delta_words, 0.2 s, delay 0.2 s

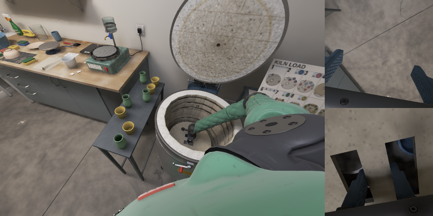R 261 1122 534, 0 100 0, 29 0 96, 36. L -865 215 38, 0 100 0, -87 0 -50, 110. Base. Head -30 50. Camera 1267, 0 77 64, 100 0 0

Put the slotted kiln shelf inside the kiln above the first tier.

R down 3 near 1 open 26 L left 1 B500500500
